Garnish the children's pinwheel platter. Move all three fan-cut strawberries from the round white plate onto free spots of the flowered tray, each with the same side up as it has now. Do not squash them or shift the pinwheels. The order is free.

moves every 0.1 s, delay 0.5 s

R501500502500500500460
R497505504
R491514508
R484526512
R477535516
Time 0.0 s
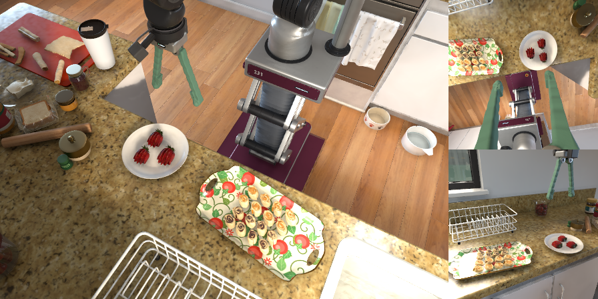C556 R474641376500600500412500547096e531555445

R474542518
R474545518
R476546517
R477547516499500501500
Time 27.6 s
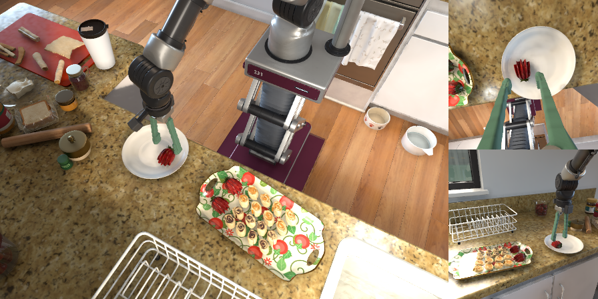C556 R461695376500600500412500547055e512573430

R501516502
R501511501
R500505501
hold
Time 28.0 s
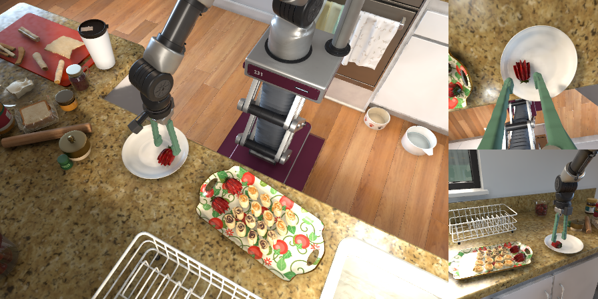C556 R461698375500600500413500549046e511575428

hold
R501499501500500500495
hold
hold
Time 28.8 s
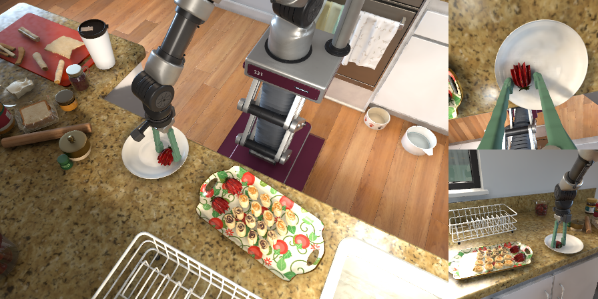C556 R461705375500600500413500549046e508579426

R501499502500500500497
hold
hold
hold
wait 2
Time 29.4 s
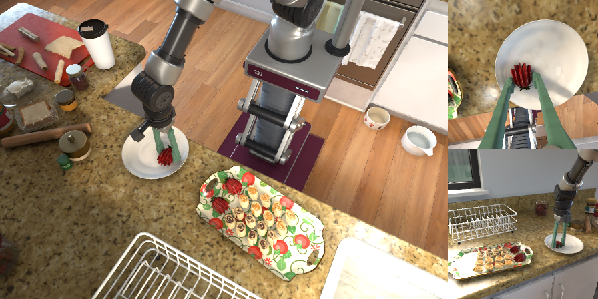C556 R461705375500600501413500549041e508579426

R501493501
R501486501
R501479502
R500475502
R500476501
R501481501
R501490502
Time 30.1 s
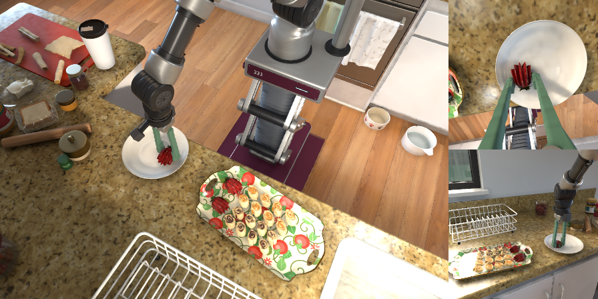C556 R461704375500600501413500549039e509578426

R501496502
hold
R501499501
R502499500
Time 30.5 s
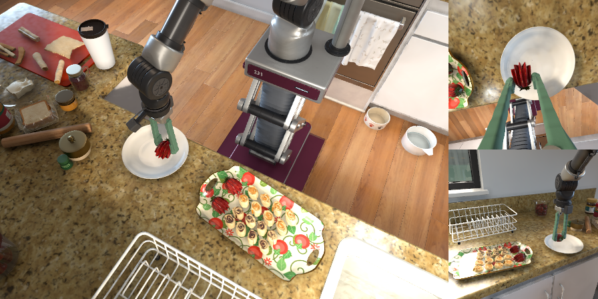C556 R461694375500600500413500549039e511574429

R506499496500499500500
R512499491500497500500
R520499484499492500500
R526498479499487500500
R530498475500484501500
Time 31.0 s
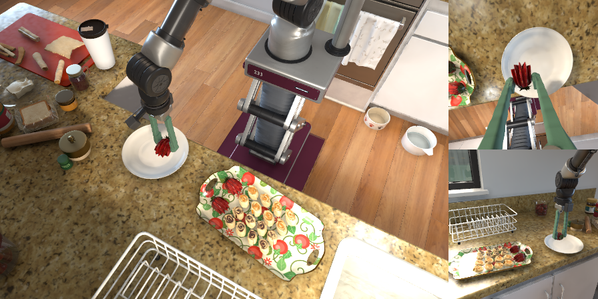C556 R461693376500600501413500549039e512573430

R532498473500483501500
R533499472500482500500
R532498473500482500500
R532498473499482500500
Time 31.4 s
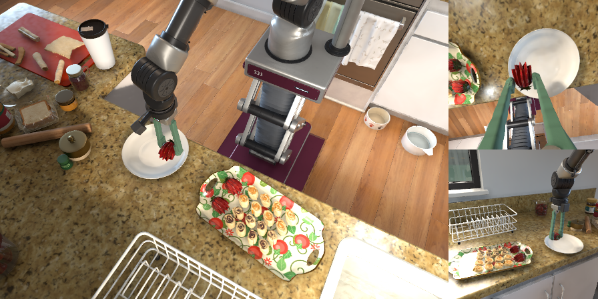C556 R466693371500600500410500544039e514573428

R533499473499482499500
R532499473500482499500
R532498473500482500500
R532498473499482500500
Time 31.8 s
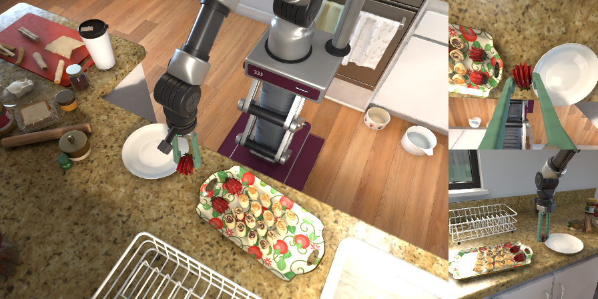C556 R479692360500600500402500520039e519573424

R533498473499482500500
R533498473499482500500
R532498473499482500500
R532499474500482500500
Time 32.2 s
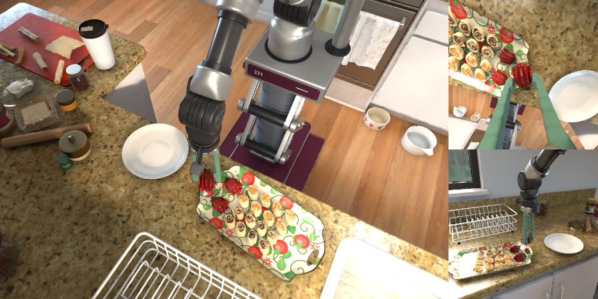C556 R493692347500600500400500493039e523576418

R532498473500482500500
R532499473499482500500
R533499473499482500500
R533499474499482500500
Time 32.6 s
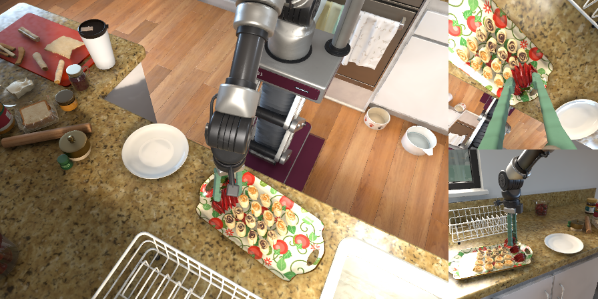C556 R506692335500600500406500467039e528580412

R532500474499482500500
R532503475500485500500
R529506478500489500500
R522510485499494500500
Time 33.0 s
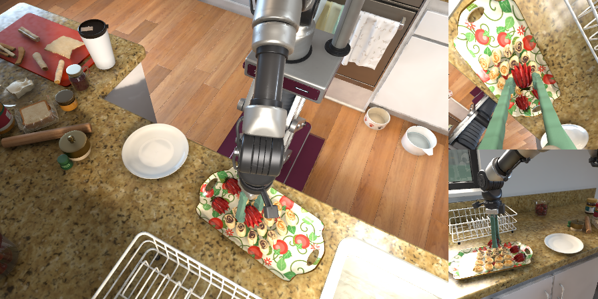C556 R520691323500600500418500442039e532586405

R513513492
R506509498
hold
hold
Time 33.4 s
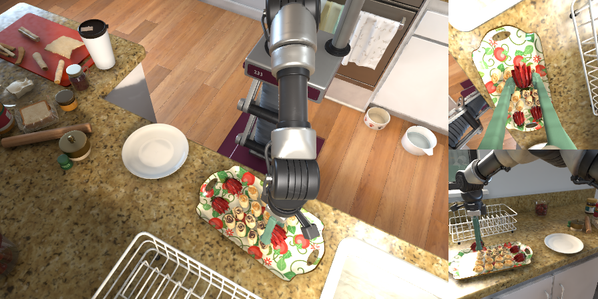C556 R534692311501600500435501424039e539596397

hold
hold
hold
hold
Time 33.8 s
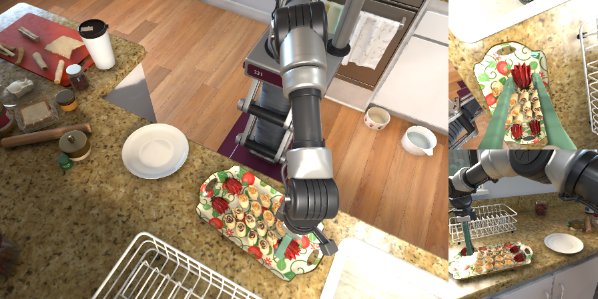C556 R540697306501600500440500420039e542603392

R500499502
hold
hold
hold
R501508503500499501500
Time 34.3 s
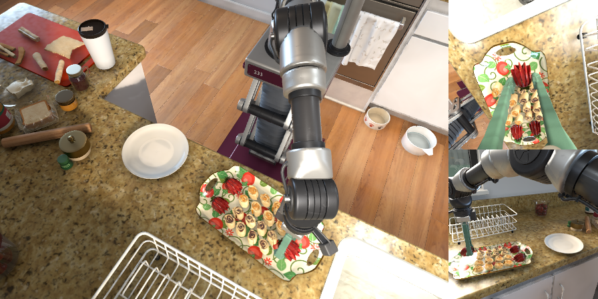C556 R540697306501600500440500420039e542603392

R500518503500498501500
R500520503
R500515503500500500507
R501507503
hold
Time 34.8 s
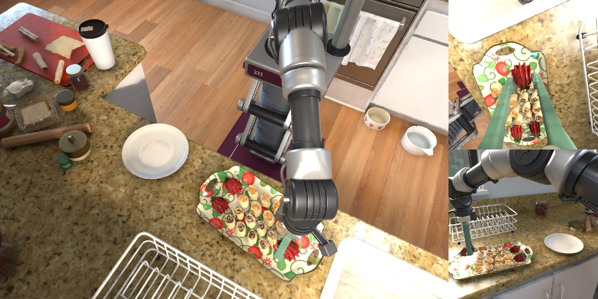C556 R540697305501600500440500420039e542603392

hold
hold
R501499503
hold
